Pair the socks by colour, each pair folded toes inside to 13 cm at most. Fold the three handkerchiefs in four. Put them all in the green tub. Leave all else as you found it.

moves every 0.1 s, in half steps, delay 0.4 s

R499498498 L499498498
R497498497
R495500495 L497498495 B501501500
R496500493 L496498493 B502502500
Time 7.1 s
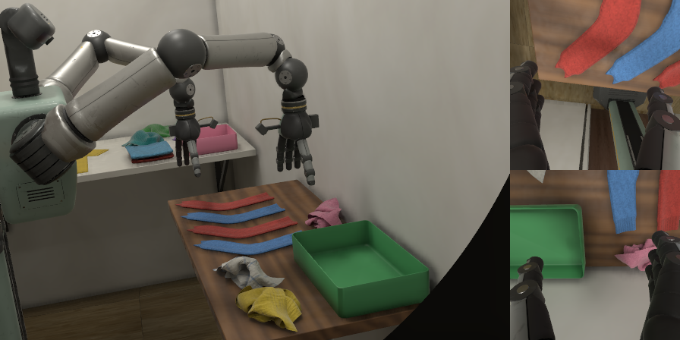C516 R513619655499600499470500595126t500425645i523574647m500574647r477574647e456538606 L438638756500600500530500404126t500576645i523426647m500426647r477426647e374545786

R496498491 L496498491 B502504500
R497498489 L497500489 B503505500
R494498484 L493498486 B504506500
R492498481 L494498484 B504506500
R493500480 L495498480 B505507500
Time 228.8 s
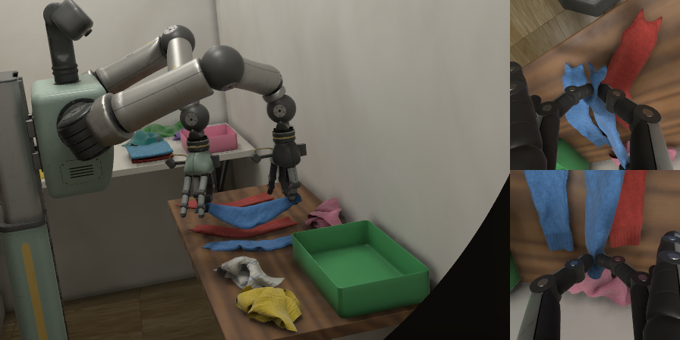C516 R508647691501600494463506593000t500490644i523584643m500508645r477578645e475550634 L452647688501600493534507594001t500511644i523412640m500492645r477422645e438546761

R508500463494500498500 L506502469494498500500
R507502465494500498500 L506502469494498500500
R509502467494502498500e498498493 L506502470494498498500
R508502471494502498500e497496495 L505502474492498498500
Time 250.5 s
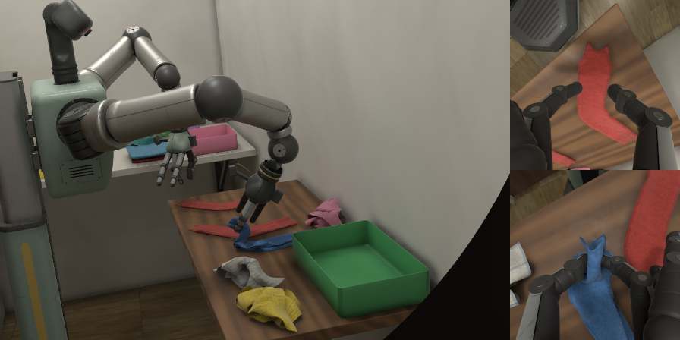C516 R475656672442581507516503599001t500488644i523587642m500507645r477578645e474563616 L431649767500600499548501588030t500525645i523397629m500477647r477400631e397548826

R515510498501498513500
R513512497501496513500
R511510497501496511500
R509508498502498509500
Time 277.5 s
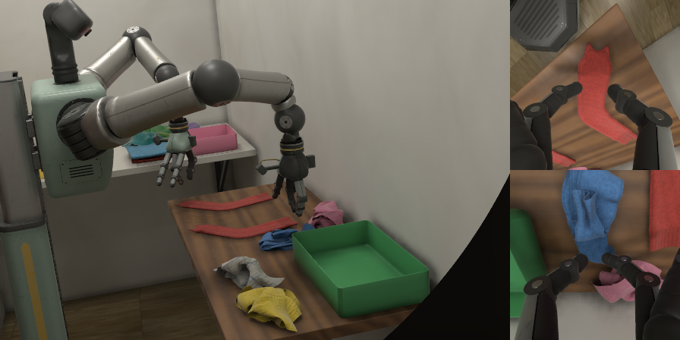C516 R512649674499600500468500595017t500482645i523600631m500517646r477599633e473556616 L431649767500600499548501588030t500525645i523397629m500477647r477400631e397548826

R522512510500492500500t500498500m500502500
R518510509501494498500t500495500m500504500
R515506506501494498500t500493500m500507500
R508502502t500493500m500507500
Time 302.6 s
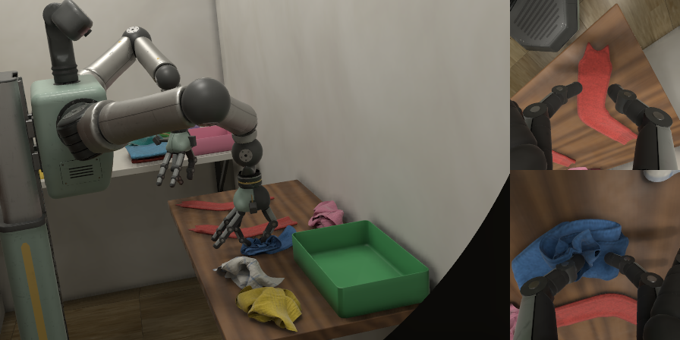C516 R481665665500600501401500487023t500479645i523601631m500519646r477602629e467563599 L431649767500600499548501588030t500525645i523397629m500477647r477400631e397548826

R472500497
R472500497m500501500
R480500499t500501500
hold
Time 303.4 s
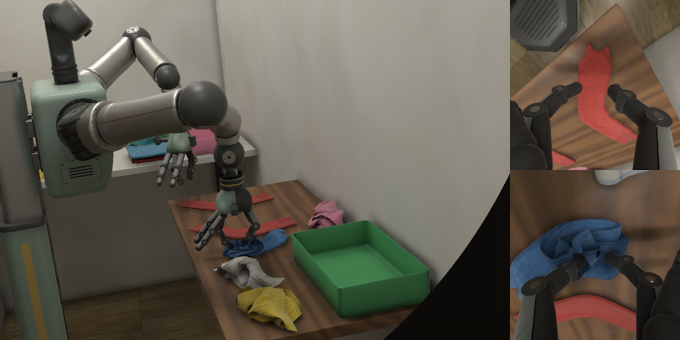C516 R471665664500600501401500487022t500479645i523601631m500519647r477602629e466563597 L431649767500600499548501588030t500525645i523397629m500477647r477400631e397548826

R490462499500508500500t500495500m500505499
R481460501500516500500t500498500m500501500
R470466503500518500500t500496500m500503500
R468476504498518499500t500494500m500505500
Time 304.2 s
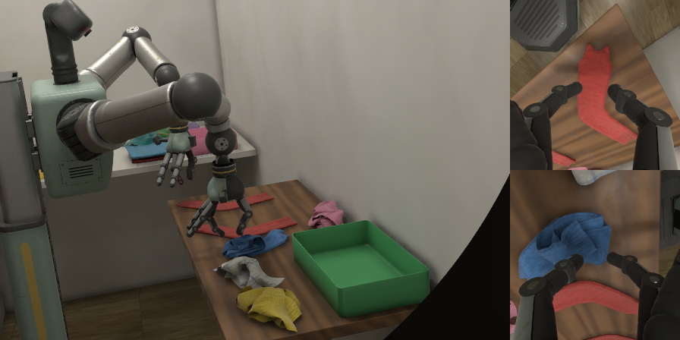C516 R466655664500600500400500499031t500475645i523601631m500524646r477602629e463558596 L431649767500600499548501588030t500525645i523397629m500477647r477400631e397548826

R498500499m500499500
R498506499m500499500
R497514497500502500500t500502500i500502498
R498522493m500497500
R498528491500502500500t500506499i500499500m500492499r500496503
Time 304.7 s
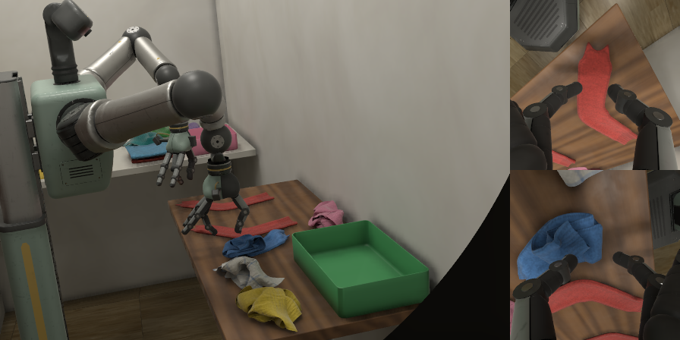C516 R465655664500600500400500501043t500469645i523601631m500530646r477602629e463558596 L431649767500600499548501588030t500525645i523397629m500477647r477400631e397548826

R496528491500504500500t500503500i500503498m500498500r500501500
R496528491t500503499i500503497m500497499r500501500
R498524493501502498500t500506499i500502498m500493498r500498502
R497518495t500501500i500503497m500499500r500499500
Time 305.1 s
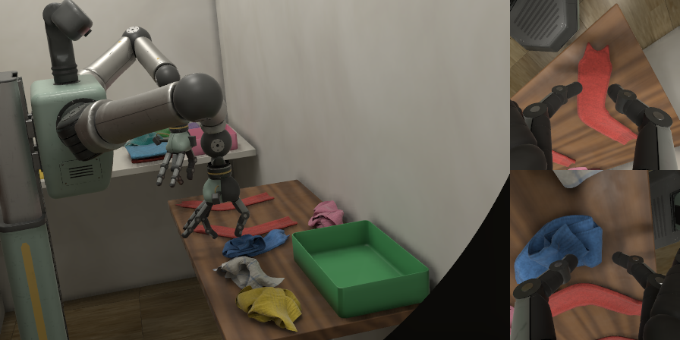C516 R465658663500600500400500502040t500470645i523600632m500528646r477602629e464561596 L431649767500600499548501588030t500525645i523397629m500477647r477400631e397548826

R497508497i500503498m500502501r500501499
R497502497t500498501i500503498r500503498
Rt500498501i500504496
Rt500498501r500503497
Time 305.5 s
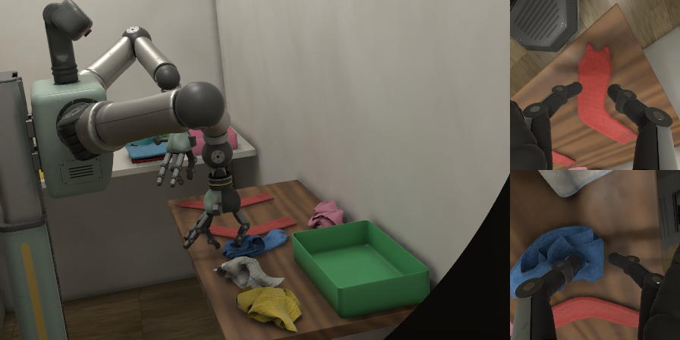C516 R465664662500600500400500504029t500475644i523598633m500521645r477600632e464564595 L431649767500600499548501588030t500525645i523397629m500477647r477400631e397548826

Rt500498501i500504497
R498502499
hold
Ri500501499
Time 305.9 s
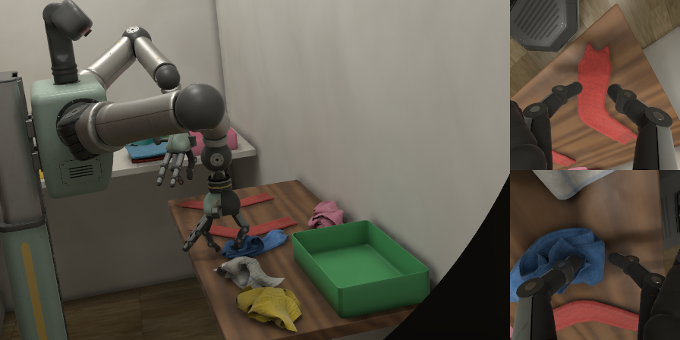C516 R464665661501600500400501504033t500474645i523599632m500524646r477601631e464564595 L431649767500600499548501588030t500525645i523397629m500477647r477400631e397548826

R498504499
Rt500498500
Rt500501500m500499500
Rt500503499i500499501m500497499r500499501
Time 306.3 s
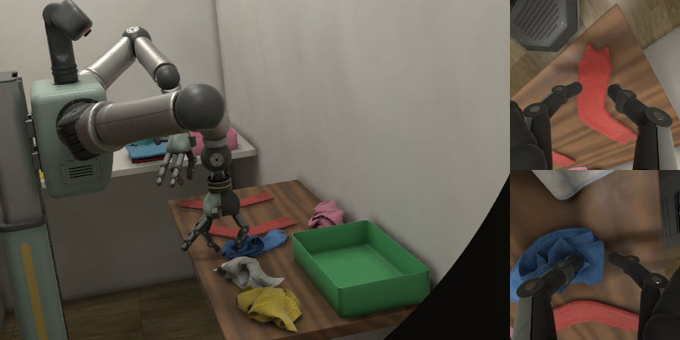C516 R464665661501600500400501504033t500474645i523603629m500524646r477603629e464564595 L431649767500600499548501588030t500525645i523397629m500477647r477400631e397548826

Rt500506499i500495504m500492498r500495504
Rt500502500i500500499m500498500r500501500
Ri500501499m500499500r500501499
Rt500506499i500499501m500493499r500498502
Rt500501501i500502499m500499501r500501499
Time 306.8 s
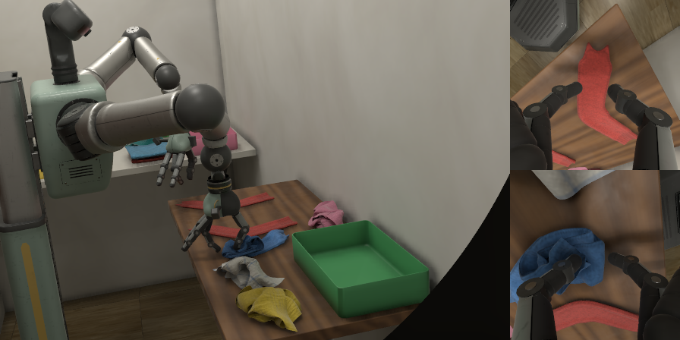C516 R465665661501600500400501504028t500476644i523601630m500521645r477601630e464564595 L431649767500600499548501588030t500525645i523397629m500477647r477400631e397548826

Rt500501500i500501499r500501499
R498502499t500504499i500498502m500495499r500498501
Rt500501501i500501499m500500501r500501499
Rt500500501i500501499m500499500
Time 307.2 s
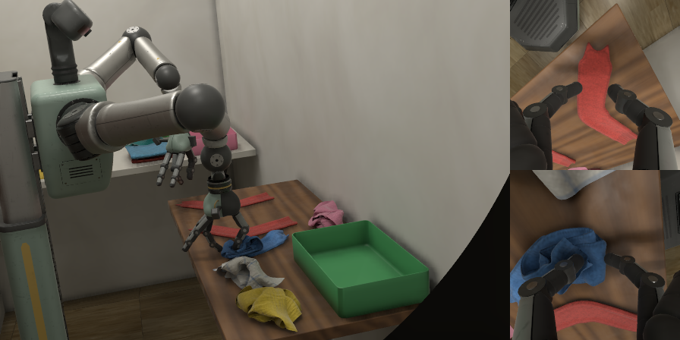C516 R465665661501600500400501504020t500478644i523601630m500517645r477600631e464564595 L431649767500600499548501588030t500525645i523397629m500477647r477400631e397548826

Rt500504499i500499501m500493498r500499501
R496504499t500501501i500501499m500499501r500501499
Rt500499501m500501501
Rt500503500i500501499m500497499r500500501
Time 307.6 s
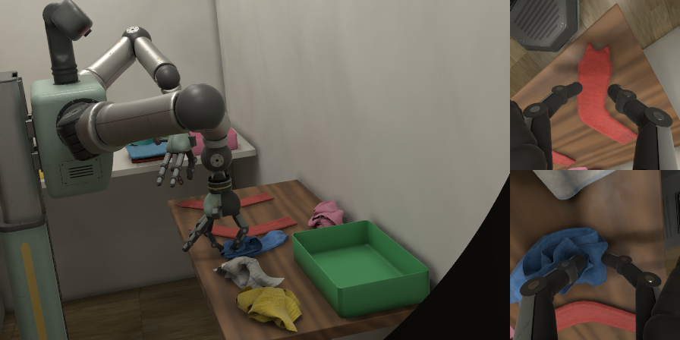C516 R465665661501600500400501504019t500479644i523601630m500516646r477601630e464564595 L431649767500600499548501588030t500525645i523397629m500477647r477400631e397548826

Rt500500501i500502498m500501500r500501499
Rt500503501m500500501
Rt500504500m500501501
Rt500501500m500498500r500501500
R496502499t500505498i500501499m500491497r500498502
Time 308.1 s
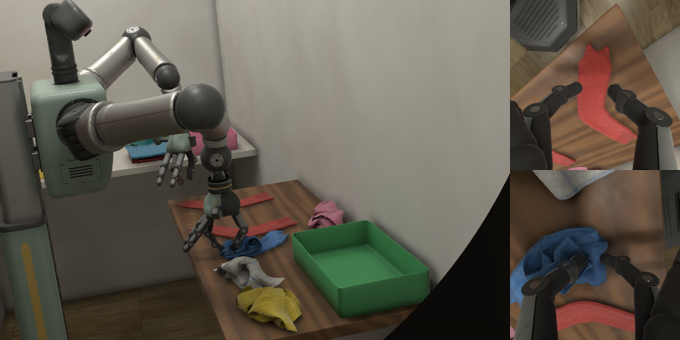C516 R465665661501600500400501504016t500481645i523600632m500514646r477602630e464564595 L431649767500600499548501588030t500525645i523397629m500477647r477400631e397548826

Rt500503500i500503497m500498500r500500501
Rt500504501i500503497
hold
R496504499t500501500m500496499
Rt500501500m500499500
R496504499t500501500
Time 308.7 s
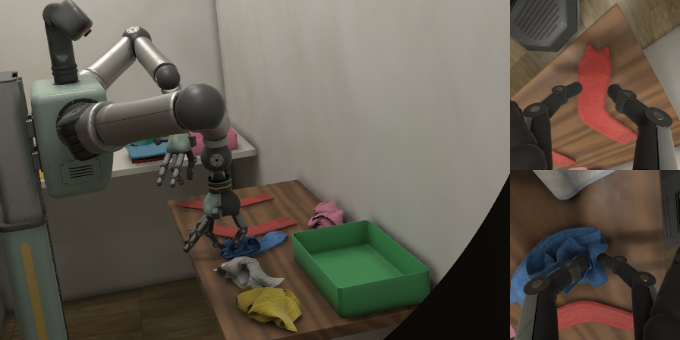C516 R465665661501600500400501504009t500484644i523599632m500510646r477603629e464564595 L431649767500600499548501588030t500525645i523397629m500477647r477400631e397548826

Rt500504499i500503498m500495498r500501499
Rt500501500i500503497m500499500r500502498
hold
R496502499t500504499i500499500m500494498r500501499
Rt500509497i500494505m500487494r500498502
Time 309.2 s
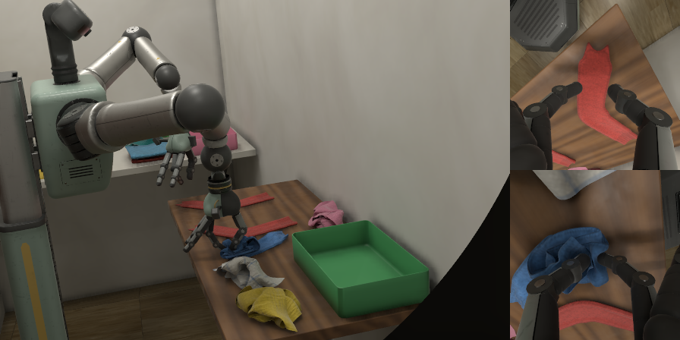C516 R465665661501600500400501504006t500486645i523600631m500509646r477600631e464564595 L431649767500600499548501588030t500525645i523397629m500477647r477400631e397548826

R498504499t500502500i500502499m500501500r500503497
Rt500501500i500503498m500499500r500503497
Rt500504498i500499500m500493497r500501499
Rt500498501i500501499m500498501r500503497
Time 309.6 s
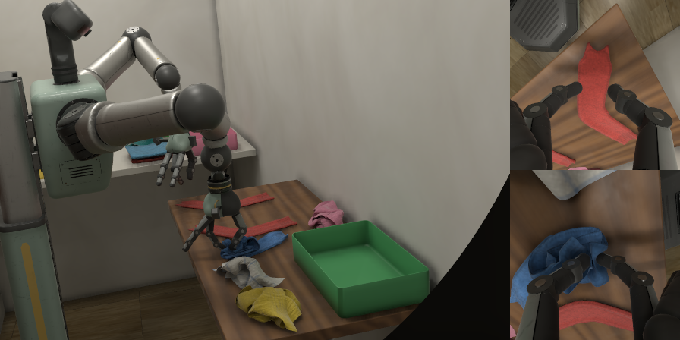C516 R465665661501600500400501504002t500487644i523599632m500507645r477599632e464564595 L431649767500600499548501588030t500525645i523397629m500477647r477400631e397548826

Rm500497501
Rt500502499i500502499m500496498r500503497
Rt500500501i500501499m500498500r500504496
Rt500503501m500496500
Rt500498501m500495500
Rm500493499
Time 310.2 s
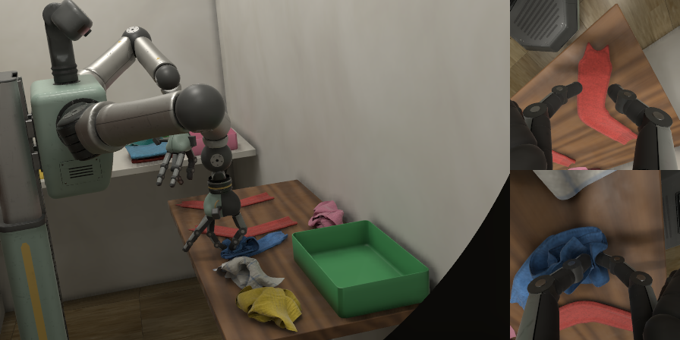C516 R465665661501600500400501504003t500487644i523602629m500507647r477599633e464564595 L431649767500600499548501588030t500525645i523397629m500477647r477400631e397548826

R496504499t500502499m500494497r500504496
Rt500508497i500501499m500488494r500502498
Rt500512496i500498502m500483491r500499501
Rt500513495i500495504m500481490r500496503
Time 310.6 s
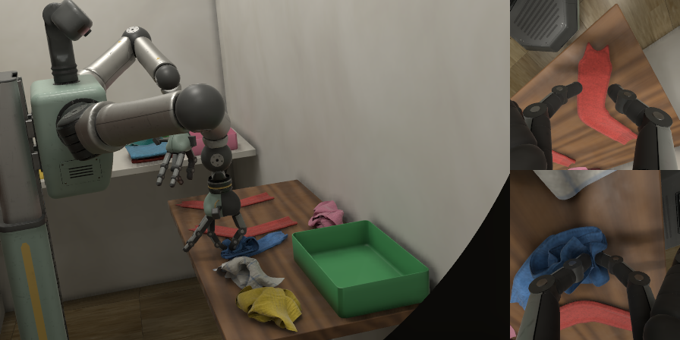C516 R465665661501600500400501504002t500486645i523600632m500507648r477598633e464564595 L431649767500600499548501588030t500525645i523397629m500477647r477400631e397548826

Ri500494505r500495504
Ri500494504r500495504
Ri500495504r500495504
R498502499
R498494499499500502500
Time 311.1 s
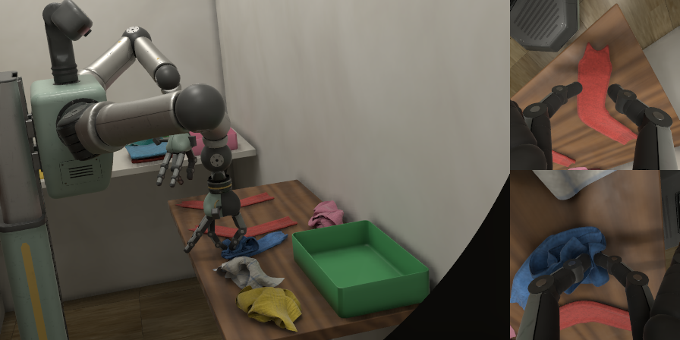C516 R465665661501600500400501504001t500487644i523596635m500505647r477595636e464564595 L431649767500600499548501588030t500525645i523397629m500477647r477400631e397548826

R500484500499498502500
R502476501499496502500
R506472502i500499500
R507470504502496501500
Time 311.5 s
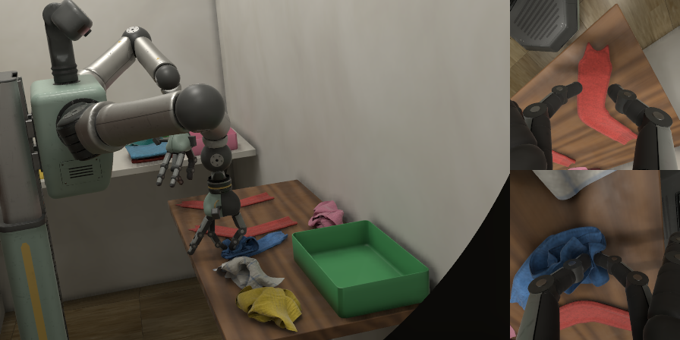C516 R465665661501600500400501504001t500487645i523589640m500505647r477589640e464564595 L431649767500600499548501588030t500525645i523397629m500477647r477400631e397548826

R509470504499494502500i500498501
R515470504499490504500i500495503
R521470507498486506500i500494503
R525472508498484508500
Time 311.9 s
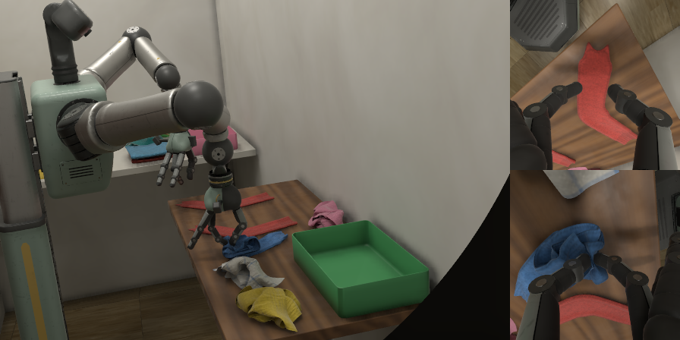C516 R466660661500600500400500502001t500487645i523588640m500505647r477587641e463562594 L431649767500600499548501588030t500525645i523397629m500477647r477400631e397548826

R530472510497484510500i500497502e509478523
R534476511497482510500i500496502e510470534
R536482511497480512500i500497501e513464545
R542484515496478514500i500499500e519470555
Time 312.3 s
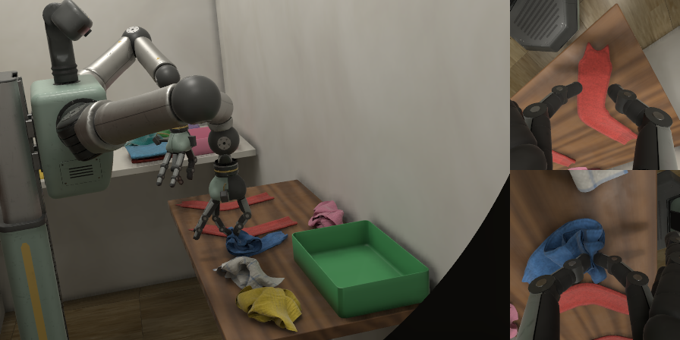C516 R470654663496600499400496494001t500487644i523583643m500505647r477587641e463559596 L431649767500600499548501588030t500525645i523397629m500477647r477400631e397548826

R545486518494476515500i500499500
R544490520494474515500
R544494522494474515500i500498501e523480580
R542500523495474513500e520476592
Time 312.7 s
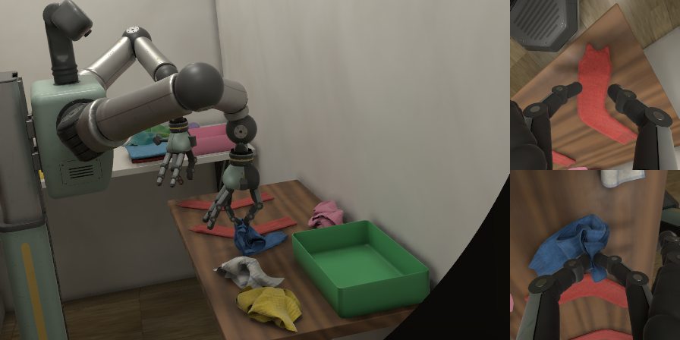C516 R477650665488599496403487480000t500487644i523579645m500505647r477587641e466552604 L431649767500600499548501588030t500525645i523397629m500477647r477400631e397548826

R541504525495474511500e519486596
R539512527495474511500
R536516528495474511500
R530518526495476511500
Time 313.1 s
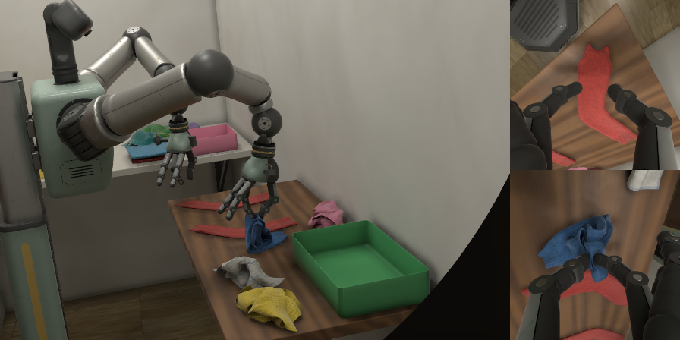C516 R487648669477597488411474463000t500487644i523578645m500505647r477587641e471548621 L431649767500600500548501588030t500525645i523397629m500477647r477400631e397548826

R525520523497478510500
R522522520498482506500
R518522517499484504500
R515522514499486504500
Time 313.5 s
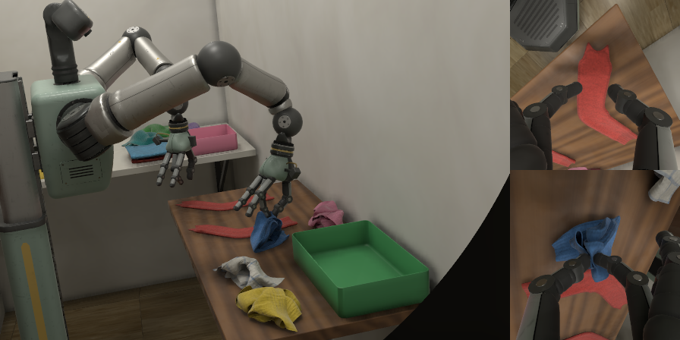C516 R496651675471593479422464448000t500487644i523577645m500505647r477587641e475549641 L431649767500600499548501588030t500525645i523397629m500477647r477400631e397548826

R513526512499486504500
R512526511501488504500
R508522508501490502500
R503512505500492500500
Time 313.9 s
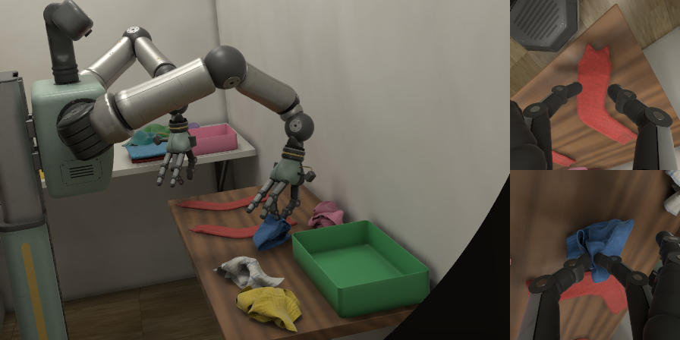C516 R501656679469591474432460439000t500487644i523577645m500505647r477587641e476554653 L431649767500600499548501588030t500525645i523397629m500477647r477400631e397548826

R500504500500496500500
R499498498500500500500
hold
hold
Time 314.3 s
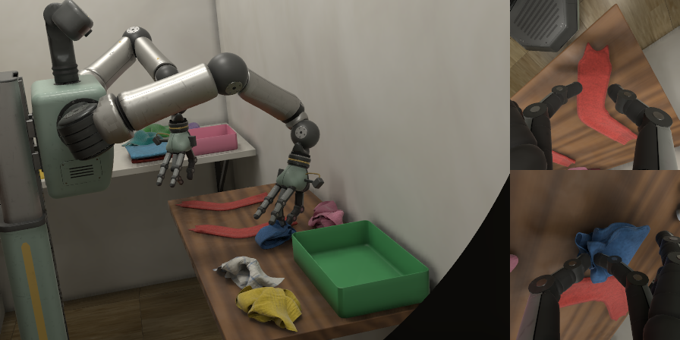C516 R503661682469591471439458433000t500487644i523577645m500505647r477587641e476558659 L431649767500600499548501588030t500525645i523397629m500477647r477400631e397548826

hold
Rt500511496i500503499m500483491r500503498
R500500500t500507498i500512493m500492495r500508494
R502500501t500500499i500518489m500504499r500513490
R501498502t500501500
R501498502t500497501i500513491m500507500r500509492
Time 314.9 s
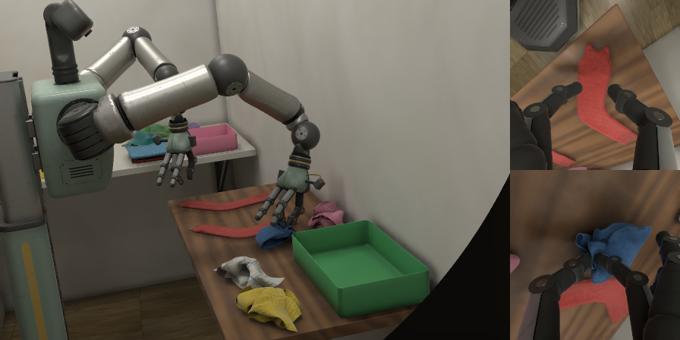C516 R503661682469590471439457433000t500487644i523577645m500505647r477587641e476558660 L431649767500600499548501588030t500525645i523397629m500477647r477400631e397548826

Rt500494501i500509493m500508500r500507494
Rt500495500i500506495m500506500r500504496
R499498498t500497500m500502500r500504496
Rr500502498
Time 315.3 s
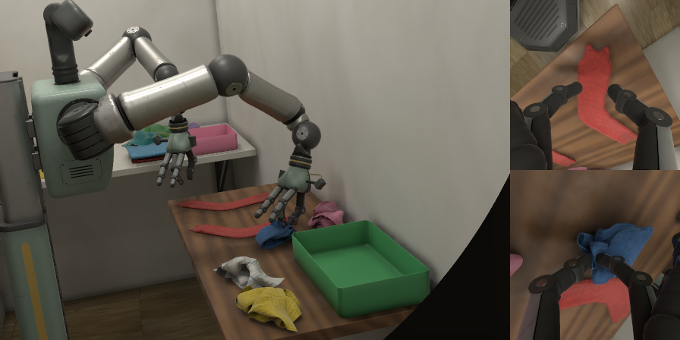C516 R504661682469590471439457433004t500488644i523595635m500509646r477597634e476558661 L431649767500600499548501588030t500525645i523397629m500477647r477400631e397548826

hold
R498498499
R500496500
R500492500500502500500t500499500m500501500
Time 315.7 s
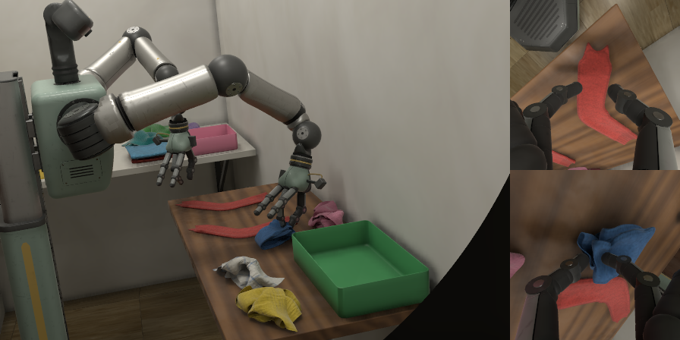C516 R504661682469590471439457433015t500483645i523602630m500515647r477602630e476559661 L431649767500600499548501588030t500525645i523397629m500477647r477400631e397548826

R501490502
R501490502501502498500t500498500m500502500
R500488500m500502500
R500488500501502498500
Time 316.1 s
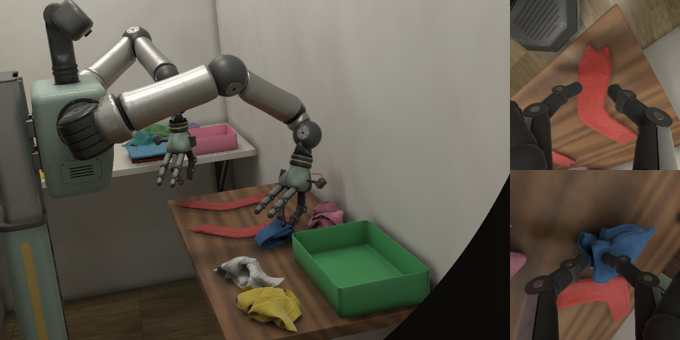C516 R505661683468590471439457433015t500483645i523602629m500515647r477603629e476558662 L431649767500600499548501588030t500525645i523397629m500477647r477400631e397548826

R500488500499504498500t500498500m500502500
R500486500
R500486500501502498500t500498500m500502500
R498486499501504498500
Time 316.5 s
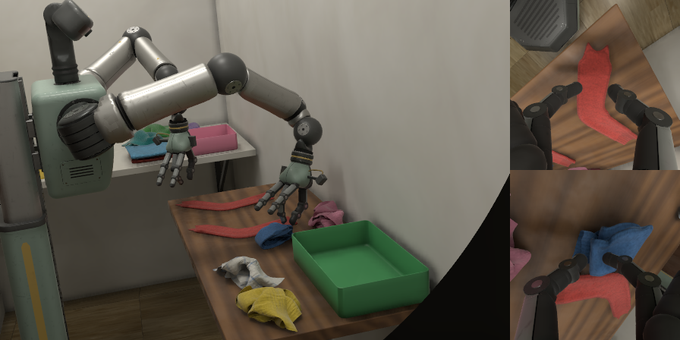C516 R505658683469591472437458434018t500481645i523602629m500517647r477603629e475557662 L431649767500600499548501588030t500525645i523397629m500477647r477400631e397548826

R497486497499512496500t500497500m500503500
R497486495500520492500t500498500m500501500
R496484493501526488500t500496500m500504500
R494484492499530487500t500499500m500501500
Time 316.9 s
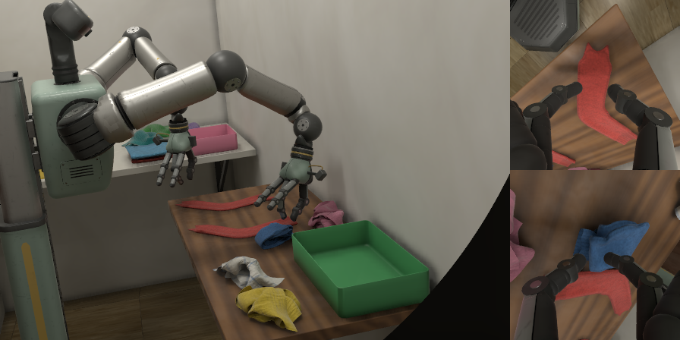C516 R506656684470591472435459436022t500479645i523602629m500519647r477603629e475556661 L431649767500600499548501588030t500525645i523397629m500477647r477400631e397548826

R492484490499530487500t500496500m500504500
R492482490500530485500t500499500m500501500
R491482487500532485500t500495500m500504500
R491484487500532485500t500499500m500501500e495482457
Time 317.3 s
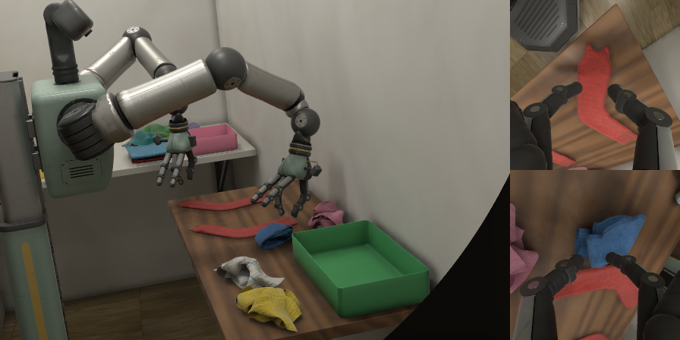C516 R505652683473594477420465452028t500476645i523602629m500522647r477603629e475553653 L431649767500600499548501588030t500525645i523397629m500477647r477400631e397548826

R491488487500532485500t500496500m500504500e494482461
R490488489502532486500t500499500m500501500
R490490489501532488500t500496500m500504500
R490492489501534490500t500499500m500501500
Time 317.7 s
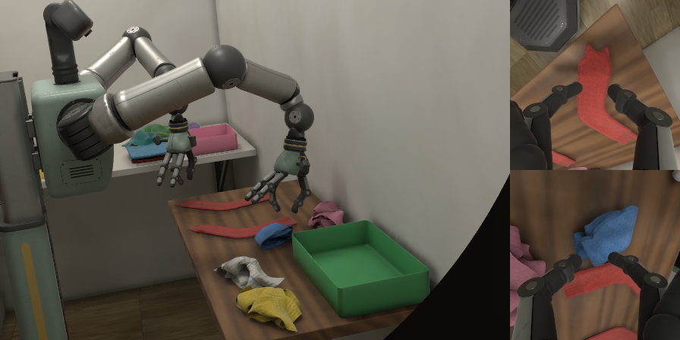C516 R504649681478596482409474470034t500473645i523602629m500525647r477603629e475550642 L431649767500600499548501588030t500525645i523397629m500477647r477400631e397548826

R490494489500536492500t500496500m500504500
R492496490500536494500t500499500m500501500
R492496492502536494500t500496500m500504500
R492496492502534494500t500499500m500501500
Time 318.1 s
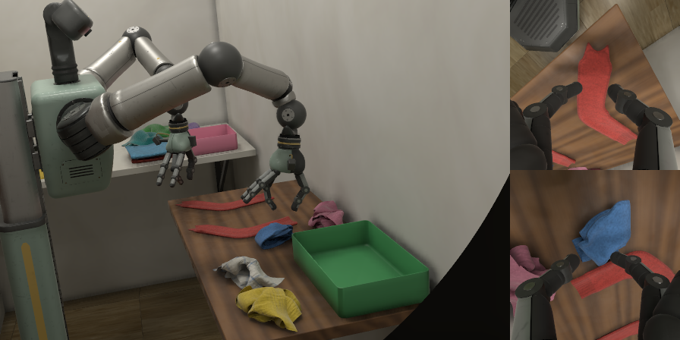C516 R502647679484598487402483493039t500471645i523602629m500528647r477603629e474549632 L431649767500600499548501588030t500525645i523397629m500477647r477400631e397548826

R492496492502534494500t500496500m500504500
R492496490502534494500t500499500m500501500
R492494492502534494500t500496500m500504500
R492496492500534494500t500499500m500501500e493500478
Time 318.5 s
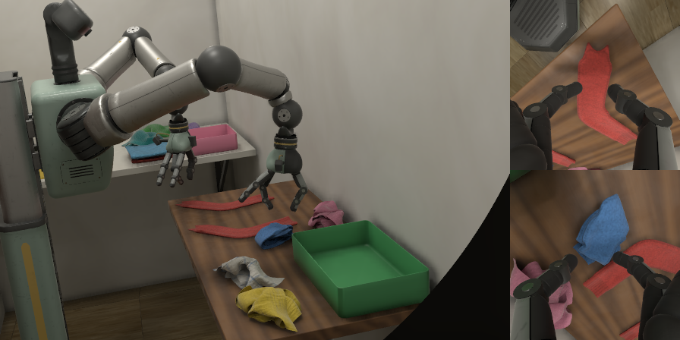C516 R501647677486599492403489523045t500468645i523602629m500531647r477603629e473550625 L431649767500600499548501588030t500525645i523397629m500477647r477400631e397548826

R492496492500532494500t500495500m500504500
R491496494502530494500t500498500m500501500
R491496494502530494500t500495500m500504500
R492498492502528494500t500499500m500501500
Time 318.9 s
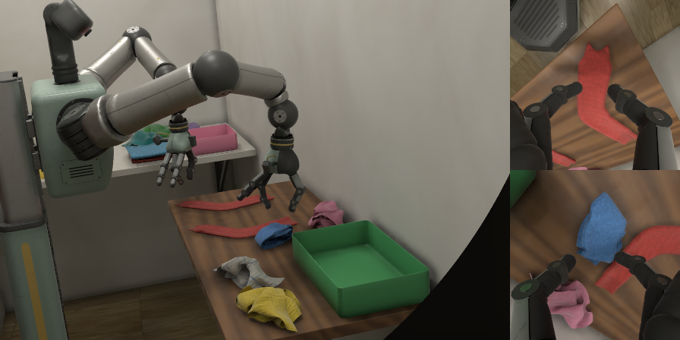C516 R500646676489599495411492544050t500466645i523602629m500533647r477603629e472551619 L431649767500600499548501588030t500525645i523397629m500477647r477400631e397548826

R494498492502528494500t500496500m500504500e493494486
R493498494502526494500t500499500m500501500e491484494
R493496494501524496500t500495500m500504500e492488492
R493498494501524496500t500498500m500501500
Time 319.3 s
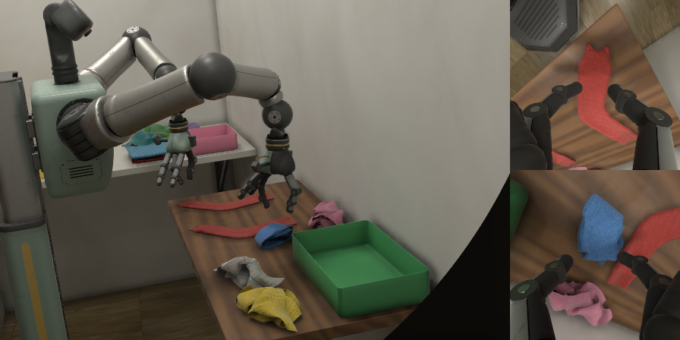C516 R499646674493600499424496565055t500463645i523602629m500536647r477603629e470552614 L431649767500600499548501588030t500525645i523397629m500477647r477400631e397548826

R493498494501522496500t500495500m500504500
R493498494501520496500t500499500m500502500
R493498496499518496500t500496500m500505500
R495498497499516496500t500493500m500507500
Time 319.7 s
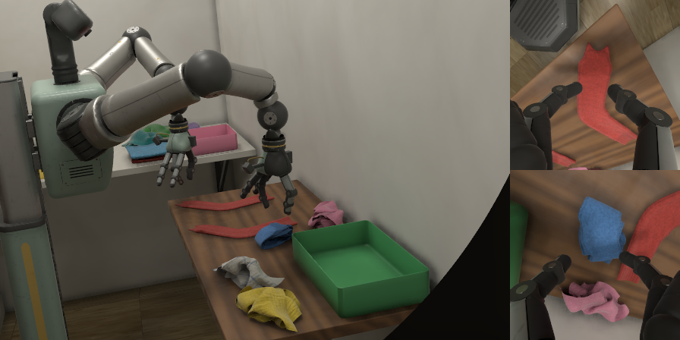C516 R498646673496600500436498576061t500460645i523602629m500538647r477603629e468550611 L431649767500600499548501588030t500525645i523397629m500477647r477400631e397548826

R496498499501510498500t500490500m500510500
Rt500488500m500511500
Rt500489500m500510500
hold
